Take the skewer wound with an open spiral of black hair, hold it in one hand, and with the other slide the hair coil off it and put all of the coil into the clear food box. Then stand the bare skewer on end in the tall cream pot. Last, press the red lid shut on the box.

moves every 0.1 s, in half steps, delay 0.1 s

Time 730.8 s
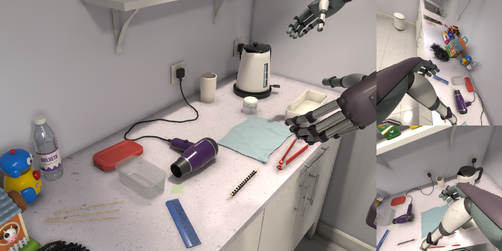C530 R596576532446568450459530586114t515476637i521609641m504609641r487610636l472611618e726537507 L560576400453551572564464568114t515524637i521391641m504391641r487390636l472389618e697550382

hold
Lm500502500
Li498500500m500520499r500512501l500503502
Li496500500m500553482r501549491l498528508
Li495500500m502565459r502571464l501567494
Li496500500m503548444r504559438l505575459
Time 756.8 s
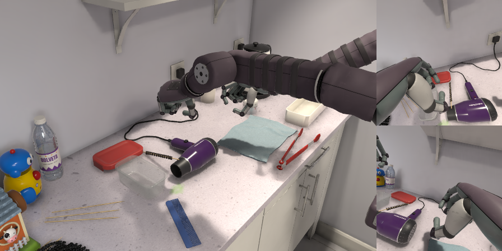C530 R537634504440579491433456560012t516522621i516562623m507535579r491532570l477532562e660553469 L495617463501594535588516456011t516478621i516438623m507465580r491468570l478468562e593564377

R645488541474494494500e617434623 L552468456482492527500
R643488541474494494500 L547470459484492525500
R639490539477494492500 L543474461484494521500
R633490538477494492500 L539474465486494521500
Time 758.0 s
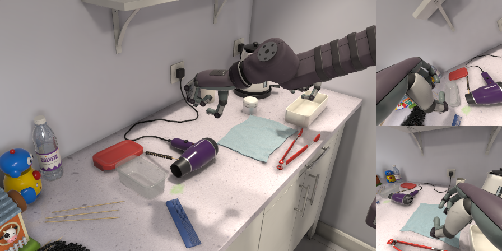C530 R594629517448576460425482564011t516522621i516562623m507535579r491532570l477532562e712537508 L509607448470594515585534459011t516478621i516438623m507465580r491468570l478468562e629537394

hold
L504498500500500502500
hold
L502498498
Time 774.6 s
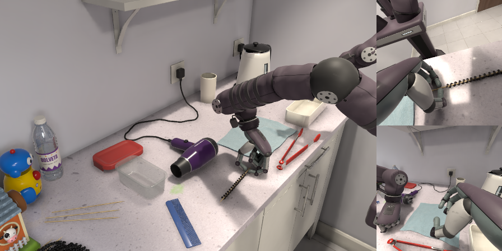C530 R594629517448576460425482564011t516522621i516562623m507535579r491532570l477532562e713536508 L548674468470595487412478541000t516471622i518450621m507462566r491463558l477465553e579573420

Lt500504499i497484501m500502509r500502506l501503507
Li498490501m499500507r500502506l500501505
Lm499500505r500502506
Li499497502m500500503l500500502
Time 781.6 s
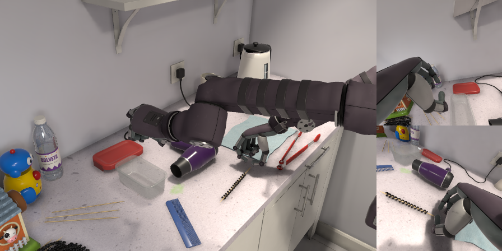C530 R549667470485596477417501556004t516527621i517557622m507535579r491533570l478532562e655569445 L474616435475580555583547469011t515478621i516438623m507465579r491468570l478468562e595567369

R502526500513500493500
R504520502
hold
hold
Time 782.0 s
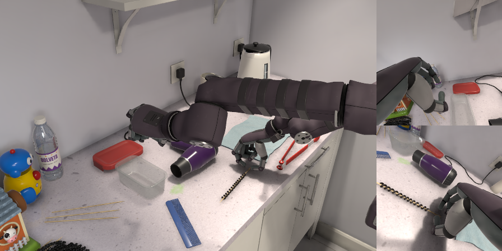C530 R549672471491599487418500557006t516525622i516558623m507535580r491532570l478532562e654576438 L474616435475580555583547469011t515478621i516438623m507465579r491468570l478468562e595567369

hold
hold
R502500500
R502502500
R502506500
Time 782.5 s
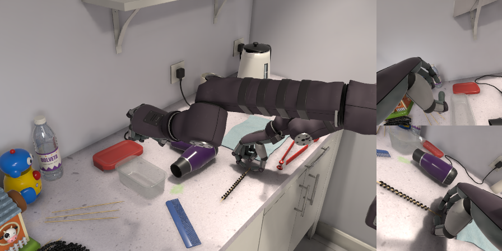C530 R549673471491599487418500557006t516525622i516558623m507535580r491532570l478532562e654576438 L474616435475580555583547469011t515478621i516438623m507465579r491468570l478468562e595567369

R502508498
R502508498
R502508498
R502508500
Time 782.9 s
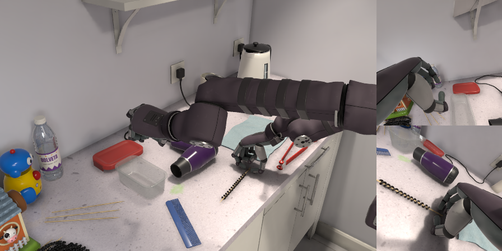C530 R549674470491599487418500557006t516525622i516558623m507535580r491532570l478532562e653577437 L474616435475580555583547469011t515478621i516438623m507465579r491468570l478468562e594567369

R502508500
R502498500
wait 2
R504498500
hold
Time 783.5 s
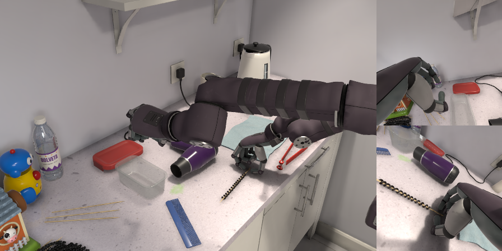C530 R549675470491599487418500557006t516525622i516558623m507535580r491532570l478532562e653578437 L474616435475580555583547469011t515478621i516438623m507465579r491468570l478468562e594567369

hold
Rt500504500i500496500
Rt501505500i501495500
Ri501495500
Ri501495500
Rt500501500i500495500
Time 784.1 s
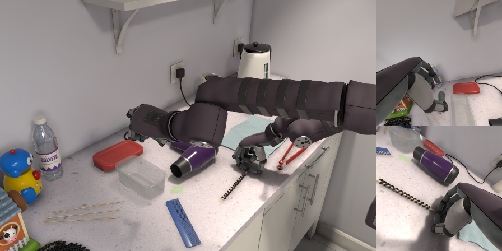C530 R549675470491599487418500557000t517530622i517554623m507535579r491532570l478532562e653578437 L474616435475580555583547469011t515478621i516438623m507465579r491468570l478468562e594567369

R502500500t500501500i500495500
R502500500500502500500t500502500i500495500
Rt500503500
Rt500504500
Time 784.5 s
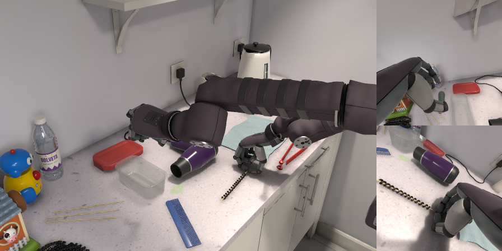C530 R549675470491599487418500557000t517532622i517549623m507535579r491532570l478532562e653578437 L474616435475580555583547469011t515478621i516438623m507465579r491468570l478468562e594567369

Rt500501499i501498498
Rt501506497i502492495m500501498r500500497l500500498
Rt501511494i503487491m500500496r500500496l500500497
R504500500t501513494i502486491m500500496
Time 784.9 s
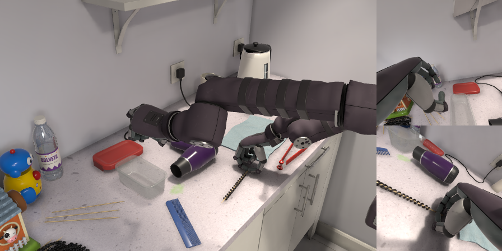C530 R549675470491599487418500557000t517533621i518547622m507535579r491532570l478532562e653578437 L474616435475580555583547469011t515478621i516438623m507465579r491468570l478468562e594567369

Ri502487492m500500496r500500496l500501497
Rm500500496l500501497
R502500500t501511496i502489494m500500496r500501497l500501497
R502502500t500506498i500493496m500500496r500501497l500501497
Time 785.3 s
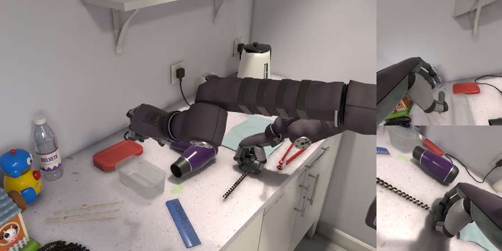C530 R549675470491599487418500557000t517534621i519546622m507535573r491532564l478533558e653578437 L474616435475580555583547469011t515478621i516438623m507465579r491468570l478468562e594567369

Ri502493496m500500496r500501497l500501497
Ri501494496m500501496r500501497l500501497
Rt500502499i500497498m500502499r500502498l500501499
Rm500501502r500501501l500500502
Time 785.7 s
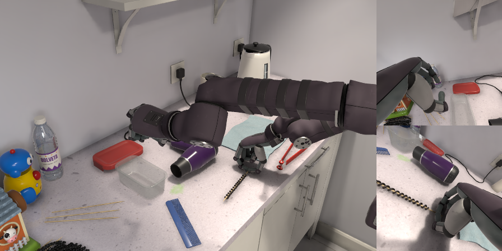C530 R549675470491599487418500557000t517534621i519546622m507535568r491534561l478534554e653578437 L474616435475580555583547469011t515478621i516438623m507465579r491468570l478468562e594567369

Ri501497498m500500505r500499503l500499503
R504500500m500499505r500498504l500499503
Rr500499503l500499502
Rm500500502l500499502
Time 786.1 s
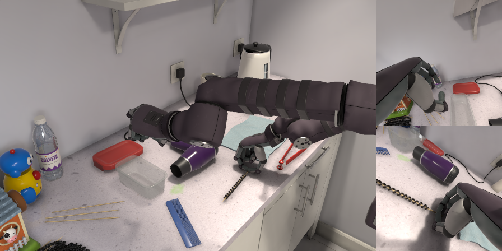C530 R549675470491599487418500557000t517533620i518546622m507536572r491534563l478533556e653578437 L474616435475580555583547469011t515478621i516438623m507465579r491468570l478468562e594567369

Rr500500501
hold
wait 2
R502486500 Lt500499500i500501499
R502468500 Lt501497499i501504498m500500498r500500499l500500499
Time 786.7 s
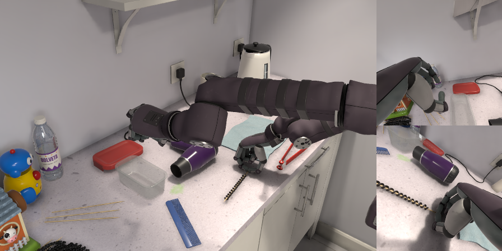C530 R549675470491599487418500557000t517533621i518546622m507536574r491533565l478532558e653578437 L474616435475580555583547469011t515478621i516438623m507465579r491468570l478468562e594567369

R500444502 Lt500499500i500501500m499500500r500501500l499500500
R496428504502500504500 Lt500497499i500503499m500500499r500500499l500500499
R477420512505498508500 Lt500501501i500499501m500500502r500500501l500500501
R458422519509498515500m500500499r500500499l500501499
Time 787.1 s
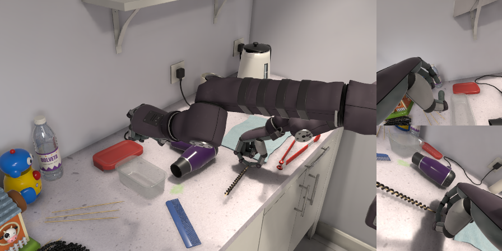C530 R549668471490599487418500557000t517533621i518546622m507536574r491533565l478532558e655575437 L474616435475580555583547469008t516476621i516440622m506465579r491468569l477468562e595567369

R442426526513498519500
R434432529514498521500
R429434531516498523500
R427438531516498525500 L504498504
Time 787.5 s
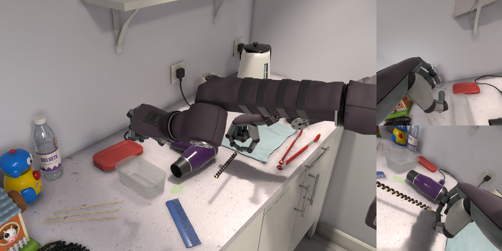C530 R539655475481598493418488556000t517533621i518546622m507536573r491533564l478533557e654575438 L474616435475580555583547469009t516476622i516440623m507465580r491468570l478468563e594567369

R423448532516498525500m500500499r500501499l500500499 L504502522499502492500
R419458534516498527500 L504508546499506482500
R415474538516498527500m499500500 L504512573498508474500
R411486537514498527500r500499501l500500501 L503518589497510466500
